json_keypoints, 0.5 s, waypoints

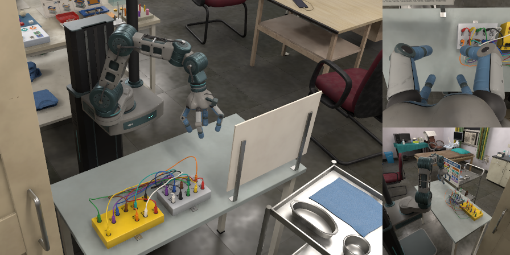R 544 87 229, 27 -1 -96, -73 -65 -20, 89, tips 0 -54 157, 54 0 157, 0 54 157, -54 0 157. Base. Camera 1582 -889 1289, -60 53 -60, 63 77 5
{"arm": {"points": [511.2, 87.5, 344.6, 583.5, 122.0, 240.0, 503.8, 51.1, 218.2], "thumb": [0.0, -54.2, 157.3], "index": [54.0, 0.0, 157.3], "middle": [0.0, 53.7, 157.2], "ring": [-54.0, 0.0, 157.3]}, "base": [0.0, 0.0, 0.000]}

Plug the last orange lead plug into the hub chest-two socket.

{"arm": {"points": [448.7, 168.5, 376.3, 520.0, 203.5, 270.9, 439.3, 132.3, 249.7], "thumb": [0.0, -54.5, 157.3], "index": [54.5, 0.0, 157.3], "middle": [0.0, 54.2, 157.2], "ring": [-54.5, 0.0, 157.3]}, "base": [-0.3, 0.0, 0.000]}
